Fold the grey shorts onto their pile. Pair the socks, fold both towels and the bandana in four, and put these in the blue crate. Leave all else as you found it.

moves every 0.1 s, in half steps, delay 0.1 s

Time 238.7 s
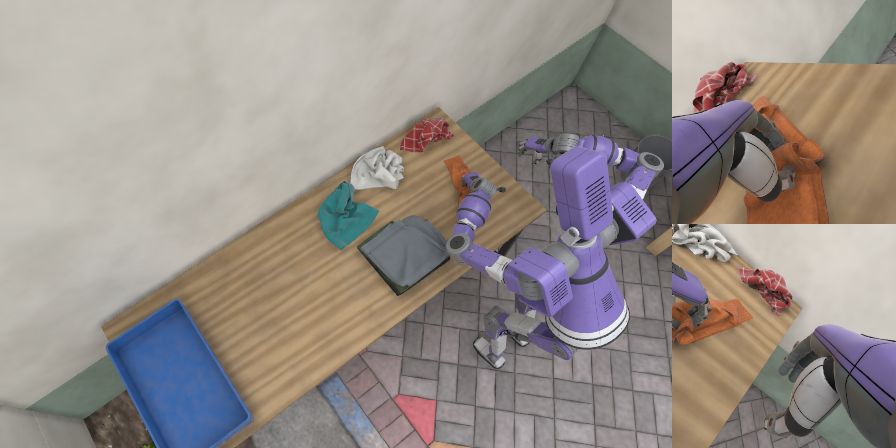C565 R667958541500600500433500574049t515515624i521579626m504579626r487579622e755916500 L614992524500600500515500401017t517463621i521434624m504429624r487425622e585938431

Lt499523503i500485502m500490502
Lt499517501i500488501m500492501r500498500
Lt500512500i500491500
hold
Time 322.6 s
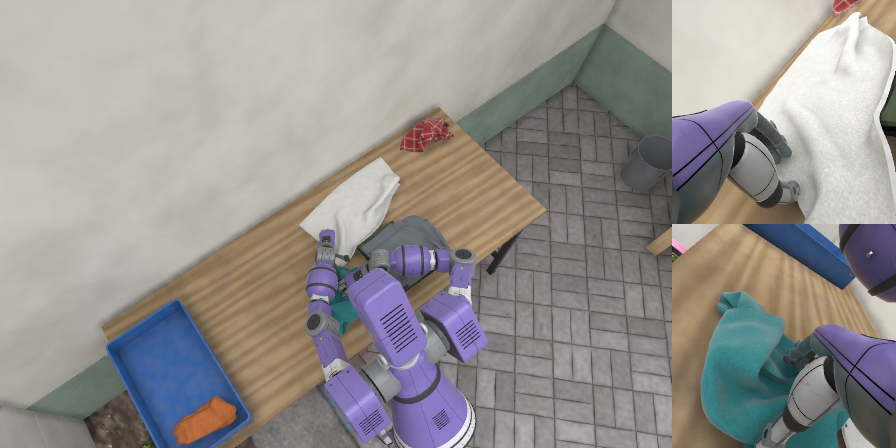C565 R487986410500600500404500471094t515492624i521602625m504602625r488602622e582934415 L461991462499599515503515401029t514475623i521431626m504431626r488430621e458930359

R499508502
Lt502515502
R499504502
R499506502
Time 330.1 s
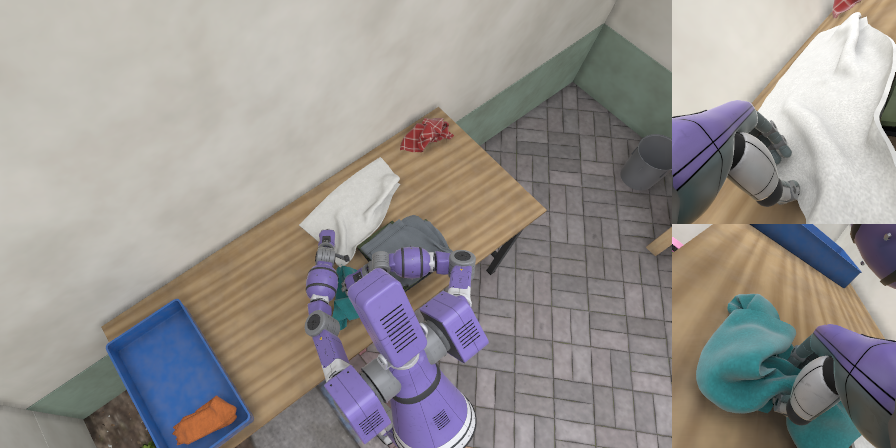C565 R486990410499600500404499471011t516539621i521564624m504565623r488565622e582936414 L461991462499599516503516401029t514475624i521431626m504431626r488430621e458930359

Rt504528486i499479493m500490498r500496500
R503510502t504529485i499478492m501490497r500496500
hold
Rt504530485i499477492m501490497r500496499
Rt503530484m500489496
R502508501t503531484r500496499
Ri498477491m500489496r500496499
R503510502
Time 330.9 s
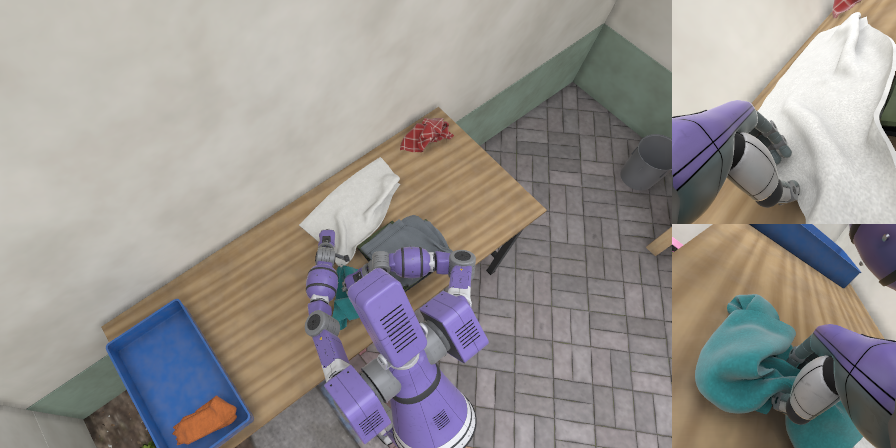C565 R486990410499600500404499471009t517538622i522563625m504563624r487561622e582936414 L461991462499599516503516401029t514475624i521431626m504431626r488430621e458930359

Rt503532483m500489496r500496499
hold
Lt503517502
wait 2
R500506503
R500502503
R500498500
R500496500i498476491
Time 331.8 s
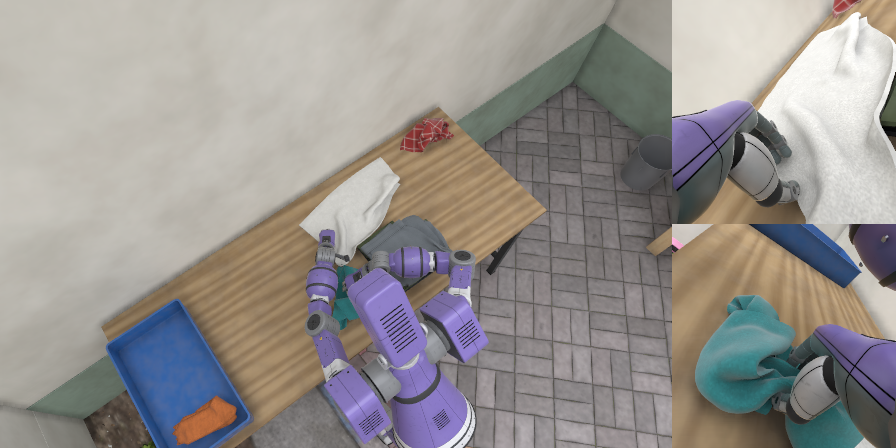C565 R486990410500600500404500471009t516538622i522563625m504562624r487560622e582935414 L461991462499599516503516401029t514475624i521431626m504431626r488430621e458930359

R500492500m501489496
R499490502t504533483i499476490
R497490500r501496499
R498490499m501489495
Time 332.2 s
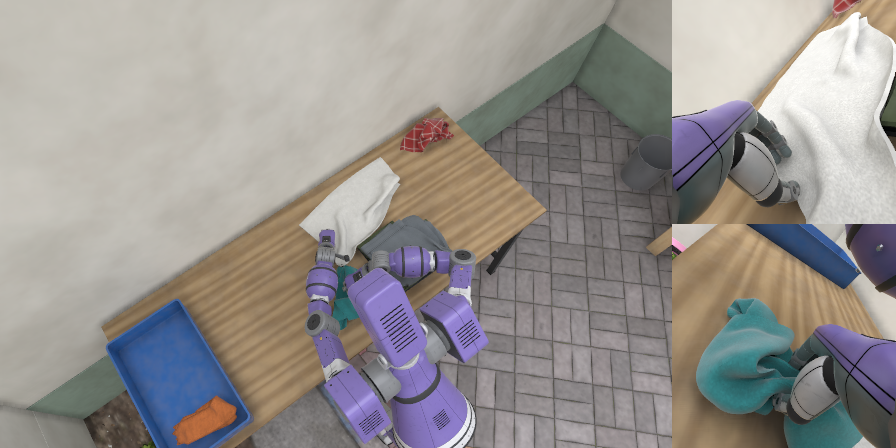C565 R487988409500600500404500471009t515538622i518562625m504562625r487560622e582935415 L461991462499599515503515401029t514475624i521431626m504431626r488430621e458930359

R498490499t505534482
R498490499i501476490
R500490497
R501492496
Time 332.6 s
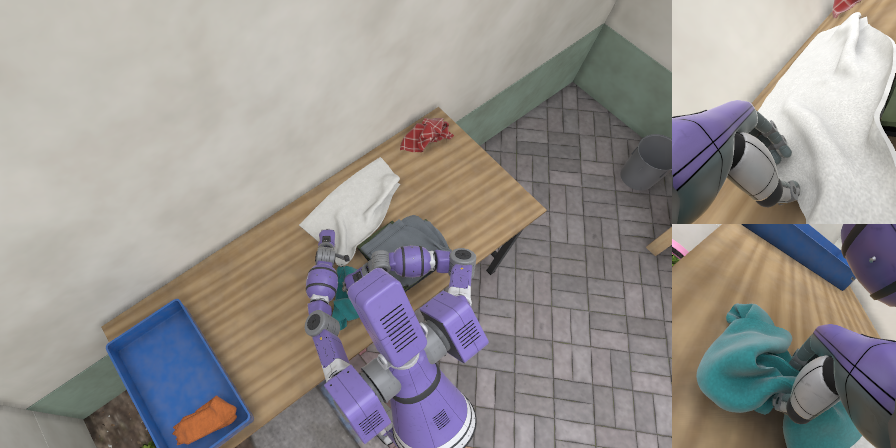C565 R486985408500600500404500471009t514538622i515562625m504562625r488559622e582934415 L461991462499599515503516401029t514475624i521431626m504431626r488430621e458930359

R501494496
R501494496
R500492493
R500494493
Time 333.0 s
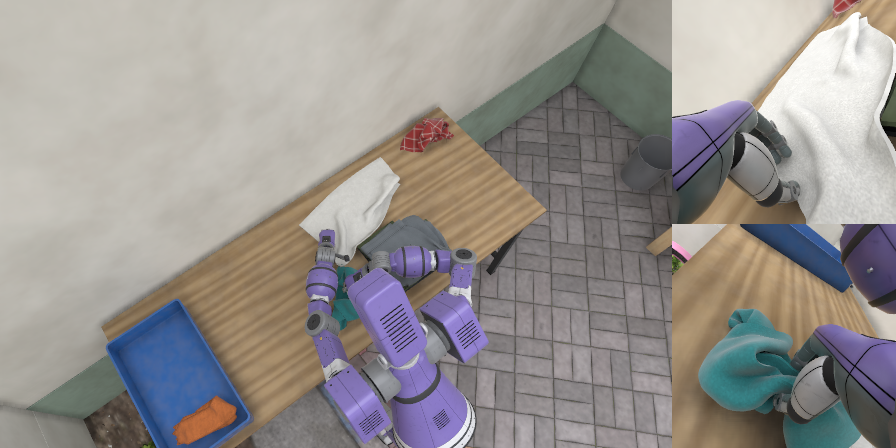C565 R487984407500600500404500471009t514538622i516562625m504562625r488559622e583934415 L461991462499599515503515401029t514475624i521431626m504431626r488430621e458930359

R503496492
R503496492
R503496492
R502496491
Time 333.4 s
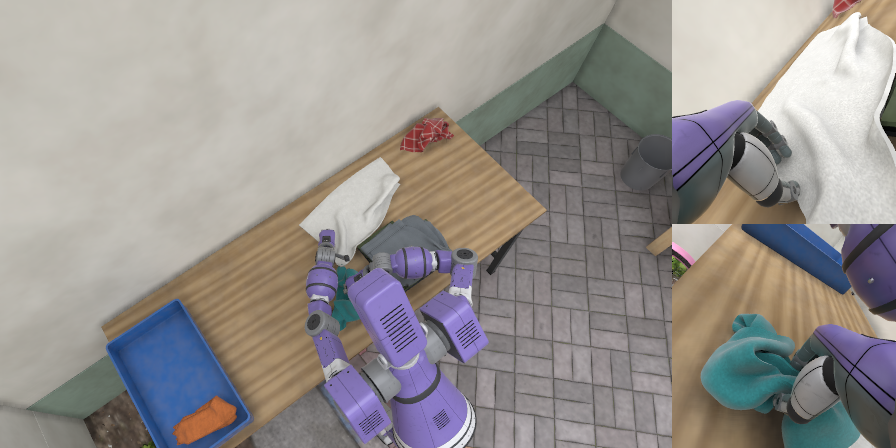C565 R488982405500600500404500471009t514538622i516562625m505562625r488559622e583933415 L461991462499599515503515401029t514475624i521431626m504431626r488430621e458930359

R502496491
R503496492
R503498492
R502498491
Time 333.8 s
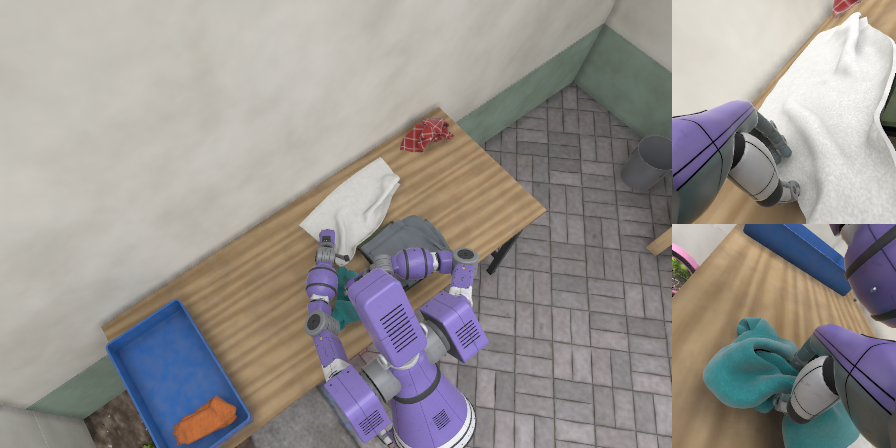C565 R488981402500600500404500471009t514538622i516562625m505562625r488559622e584933415 L461991462499599515503516401029t514475624i521431626m504431626r488430621e458930359

R503498492
R503498492
R503498492
R503500490
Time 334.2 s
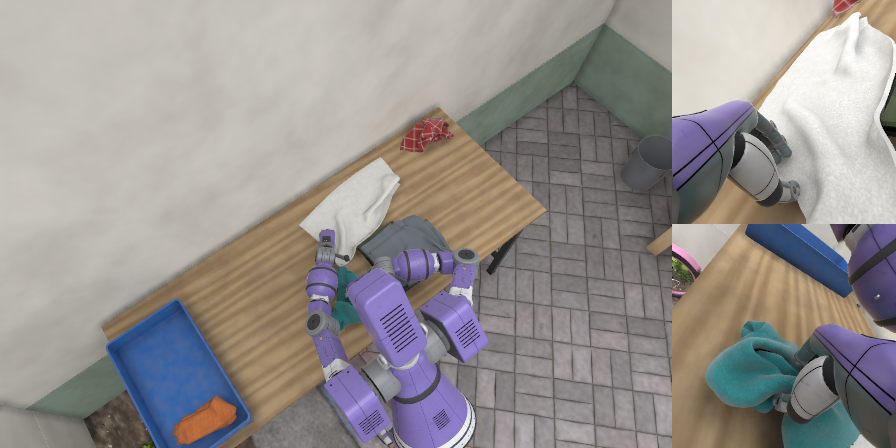C565 R489980400500600500404500471009t514538622i516562625m505562625r488559622e585933415 L461991462499599515503515401029t514475624i521431626m504431626r488430621e458930359

R503500490
R503500492
R503500492
R503500492
